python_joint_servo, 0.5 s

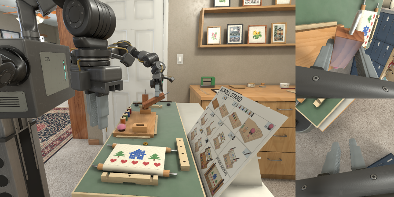R joints 147 54 -134 125 -79 29 -81, 400 -399 264, -1 0 -100, 79 -61 0, 18. L joints 107 33 -122 85 -25 44 -30, 595 130 186, -9 -71 -70, -20 -67 71, 39. Torso joints 713. Base. Camera 490 -741 399, 5 97 -24, 100 -6 -1
right.servo_j([2.572, 0.949, -2.333, 2.178, -1.375, 0.498, -1.422])
right.gripper.move(0.018)
left.servo_j([1.865, 0.577, -2.128, 1.487, -0.445, 0.763, -0.525])
left.gripper.move(0.039)
torso.move(0.713)
base.move(0.000, 0.000, 0.000)

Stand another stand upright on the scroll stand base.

left.servo_j([1.860, 0.594, -2.136, 1.589, -0.328, 0.704, -0.800])
left.gripper.move(0.029)
